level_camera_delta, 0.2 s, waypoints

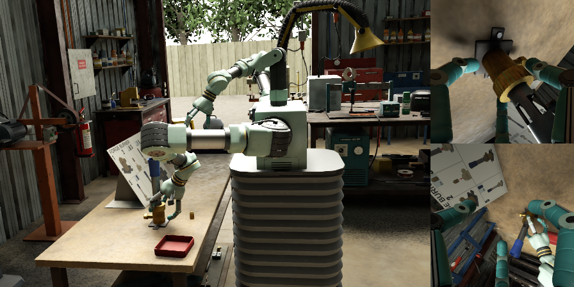R -125 328 1764, -54 84 -9, 50 23 -83, 81, tips 0 -49 147, 42 24 147, -42 24 147. L -240 589 1475, -51 82 27, -77 -29 -57, 72, tips 0 44 147, 38 -22 147, -38 -22 147. Base. Camera 653, -1 22 97, 100 5 0

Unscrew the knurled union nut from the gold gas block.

R500500500500500500501t500500500i500500500m500500500 L495500493500551499501t500500500i500500500m500499500 B500499500
